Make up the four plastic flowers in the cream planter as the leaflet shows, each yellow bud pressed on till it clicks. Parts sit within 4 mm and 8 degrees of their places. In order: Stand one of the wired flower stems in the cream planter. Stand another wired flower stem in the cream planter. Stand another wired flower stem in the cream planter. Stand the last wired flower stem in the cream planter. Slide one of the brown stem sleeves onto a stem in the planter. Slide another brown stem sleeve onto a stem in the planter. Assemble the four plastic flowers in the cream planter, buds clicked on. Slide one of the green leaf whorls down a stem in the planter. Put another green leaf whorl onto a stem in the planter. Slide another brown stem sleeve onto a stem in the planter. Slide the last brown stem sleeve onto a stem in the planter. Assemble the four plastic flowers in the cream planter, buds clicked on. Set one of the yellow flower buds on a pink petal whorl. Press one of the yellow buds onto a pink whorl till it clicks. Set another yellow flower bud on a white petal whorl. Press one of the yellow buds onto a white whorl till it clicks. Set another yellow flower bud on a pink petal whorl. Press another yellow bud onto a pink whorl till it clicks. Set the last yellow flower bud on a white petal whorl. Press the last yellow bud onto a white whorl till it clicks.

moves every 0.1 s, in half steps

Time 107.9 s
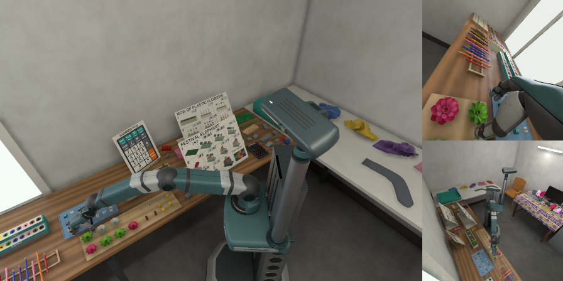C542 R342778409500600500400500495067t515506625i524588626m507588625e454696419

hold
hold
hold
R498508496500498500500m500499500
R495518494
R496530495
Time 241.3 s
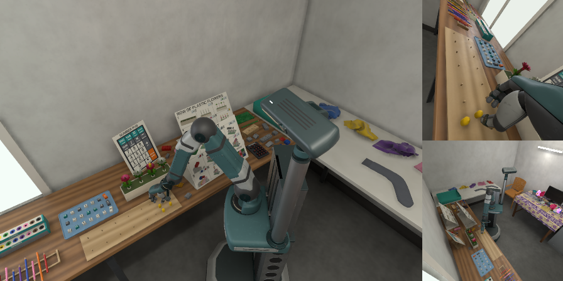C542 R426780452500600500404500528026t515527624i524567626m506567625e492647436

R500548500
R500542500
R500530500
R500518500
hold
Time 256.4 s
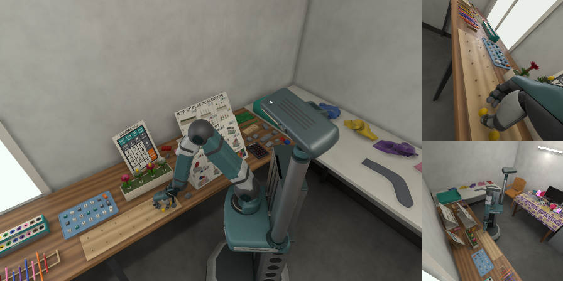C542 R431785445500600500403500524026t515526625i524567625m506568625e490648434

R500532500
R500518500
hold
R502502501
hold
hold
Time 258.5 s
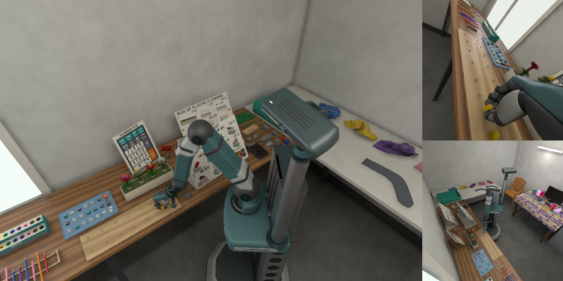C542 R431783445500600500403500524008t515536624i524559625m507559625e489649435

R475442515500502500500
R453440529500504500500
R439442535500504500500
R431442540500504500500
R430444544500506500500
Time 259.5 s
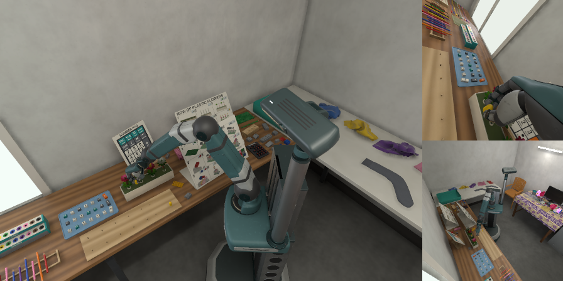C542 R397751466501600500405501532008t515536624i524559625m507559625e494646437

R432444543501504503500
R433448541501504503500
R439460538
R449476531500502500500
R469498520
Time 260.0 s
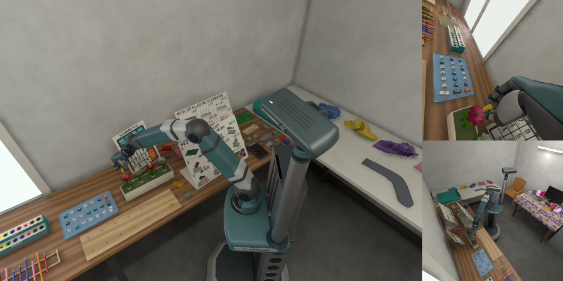C542 R381740475500600500406500534007t515536624i524559625m507559625e486652441

R487514508
R496514502
R500510500
hold
hold
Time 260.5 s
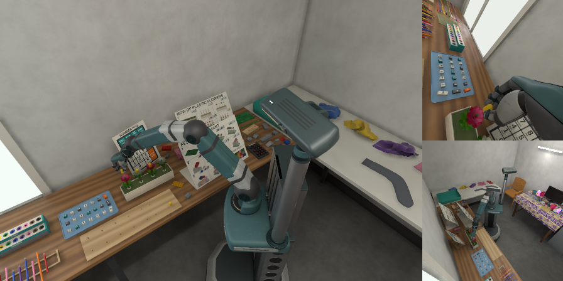C542 R380743476500600500406500534007t515536624i524559625m507559625e484654442

hold
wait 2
R500512500
R503524499
R502534501
R500534500
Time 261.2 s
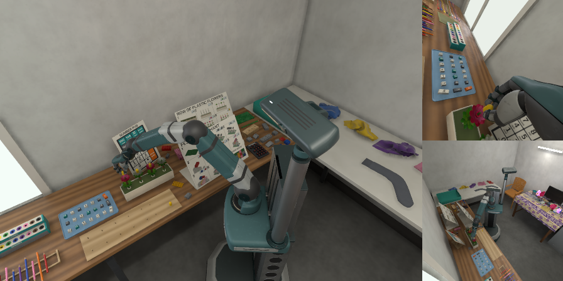C542 R380748476500600500406500534007t515536624i524559625m507559625e483655442

R500528500
R500520500
R500514500
R500510500
hold
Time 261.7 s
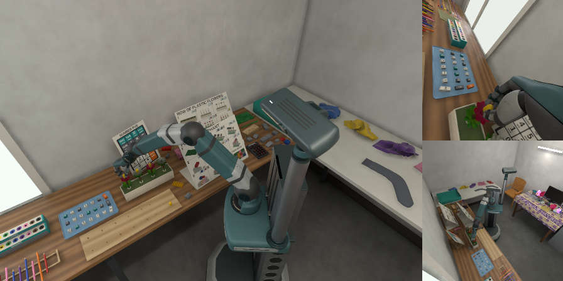C542 R380753476500600500406500534007t515536624i524559625m507559625e481657443

hold
hold
Rt501504499i499497499m500498499
Rt500501500i500499500m500499500
Rt500498500i500502500m500502500
Rt500496500i500504500m500504500
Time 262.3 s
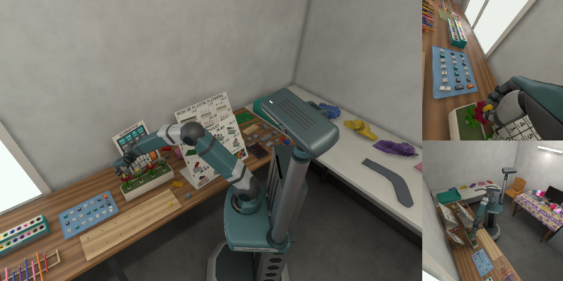C542 R380753476500600500406500534010t515535625i525560626m507559625e481657443

hold
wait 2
Rt500499500
hold
hold
Rt500505500i499494500m500495500
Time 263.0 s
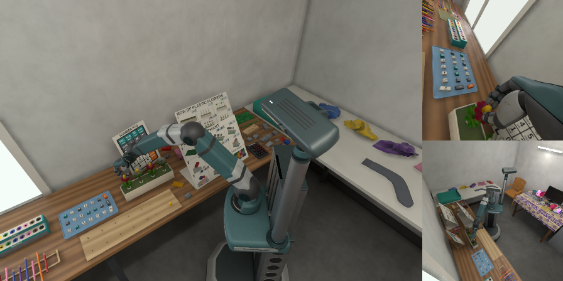C542 R380753476500600500406500534016t515532624i524563626m507563625e481657443

hold
Rt500505500i499494500m500495500
Rt501500500i500495500
Rt501506498i500497499m499498499
Rt501512496i499495498m499496498
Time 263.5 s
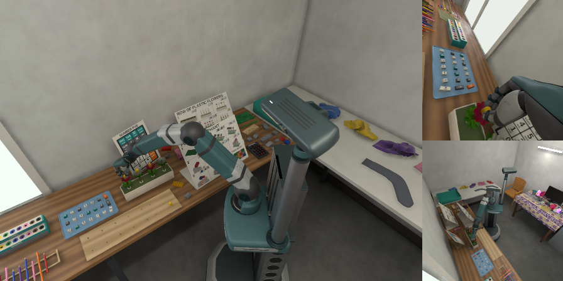C542 R380753476500600500406500534008t515535625i524557626m506558625e481657443

Rt501516494i498494497m499495497
Rt501512496m500496498
Rt502512496i499492497m500495498
hold
R500502500
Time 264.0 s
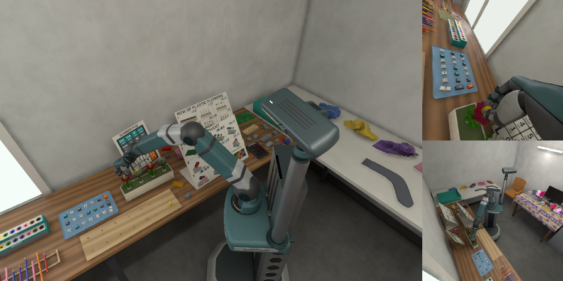C542 R380753476500600500406500534006t515537624i525558626m506558625e481657443

hold
R499504502t501512496
R499508502502500501500m500494498
R500516500501500503500t501513496i497492497
R503522499
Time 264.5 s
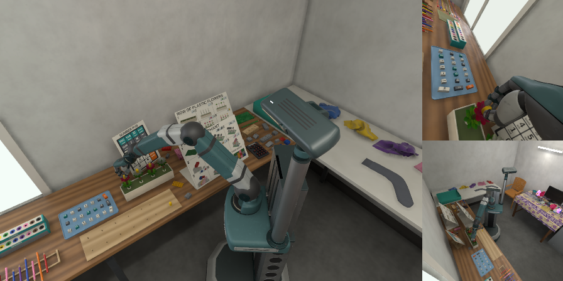C542 R380754476498600501406498534006t515537624i524557625m506557625e481657443

R503530499500500500500
R503536499
R503536499
hold
hold
R501522498497500493500
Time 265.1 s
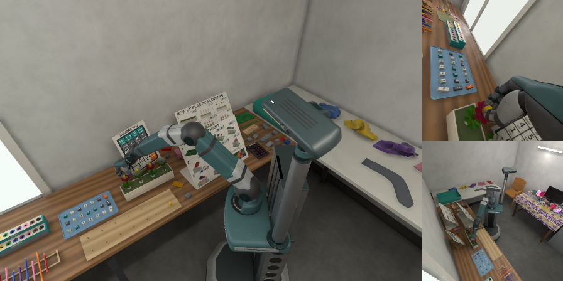C542 R380754476496600501406496534006t514537624i524558625m506557625e481657443

R498510499
R494502501499500494500
R493500503
R494500501
R497500501
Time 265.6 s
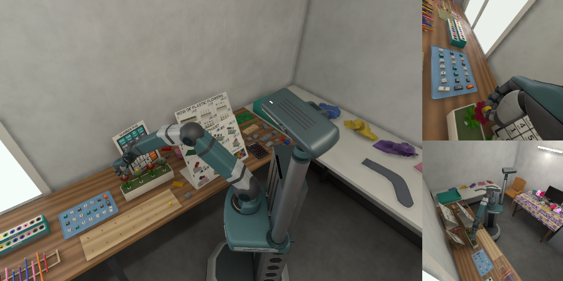C542 R379753477500600500406500534006t514537624i524558625m506558625e480658444

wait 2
Rt501507498i499496499m500497498
Rt500499500i500499500m500499500
Rt500498500i500502500m500502500
Rt500496500i500504500m500504500
Rt500497500i500504500m500505500
hold
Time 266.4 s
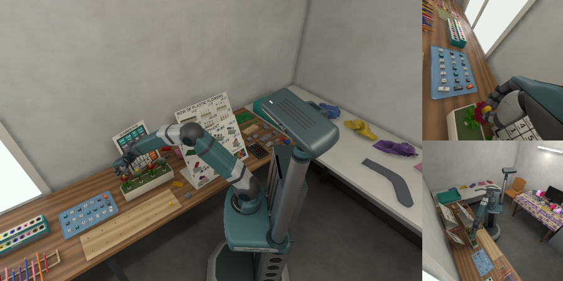C542 R379753477500600500406500534014t514533624i524562626m506562625e480658444

Rt500498500
hold
R500498500
R504496498t501499500
R507494497
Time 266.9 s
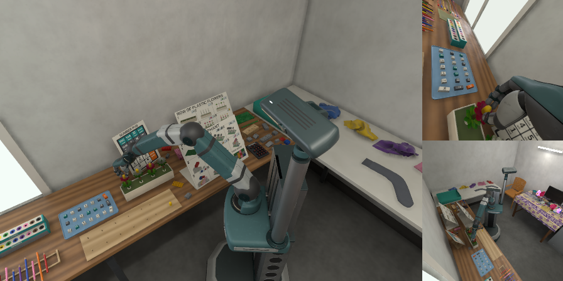C542 R380753476500600500406500534017t514531624i524563626m506563625e480658443

R508496498
R507498497
R504500498
R503500499
hold
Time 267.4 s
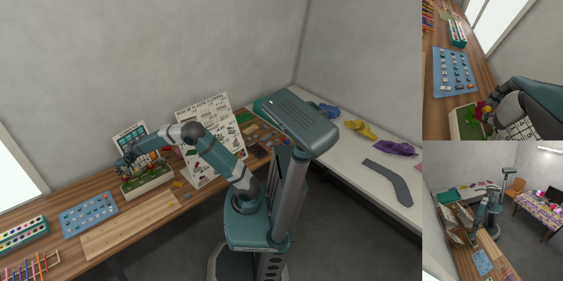C542 R381753476500600500406500534017t515531624i524563626m506563625e482657443

R500500500
hold
hold
R503500499
R504500498
hold
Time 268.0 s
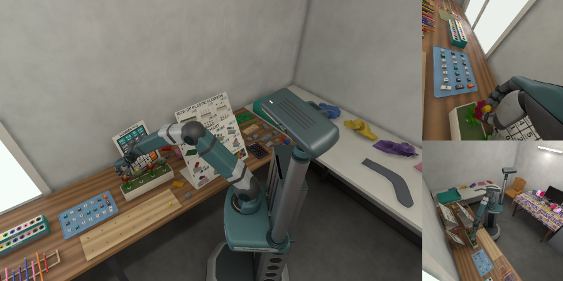C542 R381753476500600500406500534017t515531624i524563626m506563625e482656443

R501500498500500500500
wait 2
R500498500t500495501i500505500m500504500
R500496500t500495501
R500484500t500496500
R503472499
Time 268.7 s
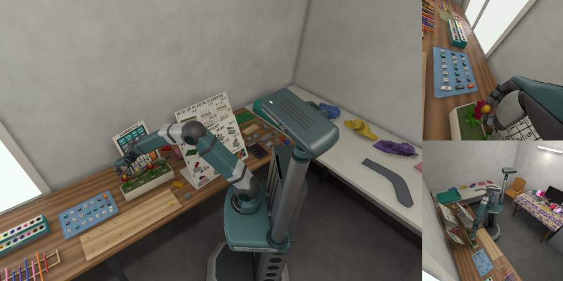C542 R381752476500600500406500534025t515527625i524567626m506566625e482656443

R512462496m500501500
R527462492
R554486482
R577514473
R587530470499500497500
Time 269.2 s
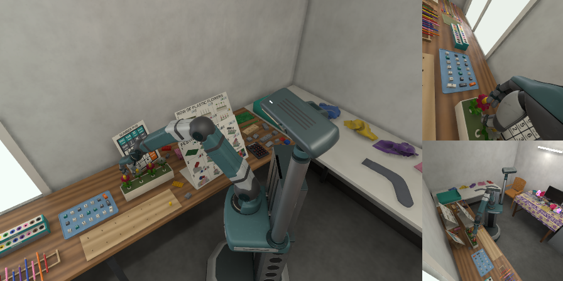C542 R393746472500600500406499534026t515526624i524568626m507568626e492648439

R589536470497500493500
R589540470496500492500
R588540471497500493500
R587540470497500493500
R587540470496500492500
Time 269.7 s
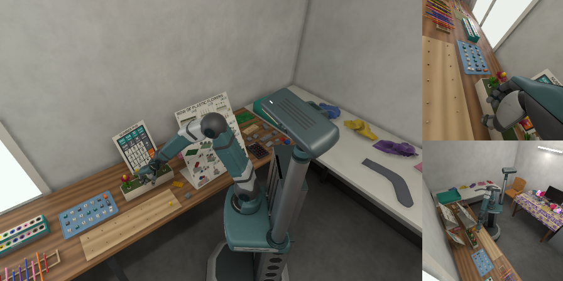C542 R415756464504600499406504534026t515526624i524568626m507568626e503642435

R587542470497500493500
R583542472498500496500
R569542477
R554544482
R530538489
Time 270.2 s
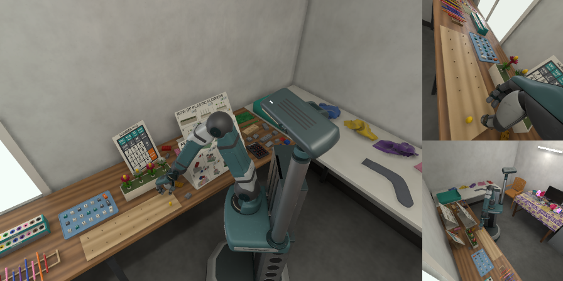C542 R438769456508600497407508535026t515526624i524568626m507568626e507640434

R511530495
R503518499
R500508500
R500504500
hold
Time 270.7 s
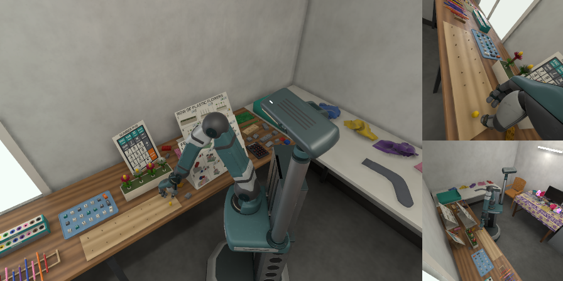C542 R439773455508600497407508535026t515526624i524568626m507568626e503641435

hold
hold
R500498500500500500500
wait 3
R500512500
R500526500
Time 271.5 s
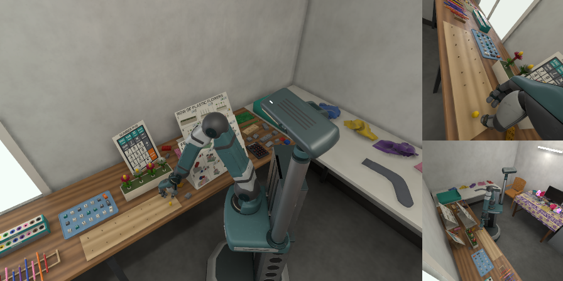C542 R439774455508600497407509535026t515526624i524568626m507568626e503642436

R500538500
R500548500
R500550500
R500544500
R500530500
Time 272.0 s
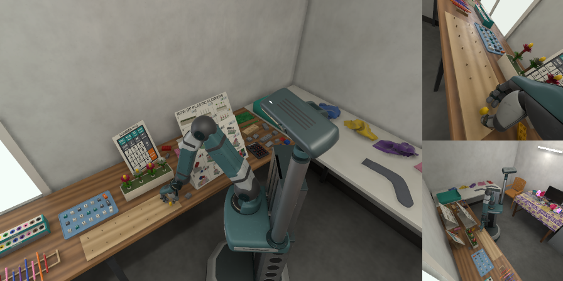C542 R439786455508600497407509535026t515526624i524568626m507568626e491648440

R500518500
hold
R500502500
hold
hold
Rt500505500i500493500m500494500
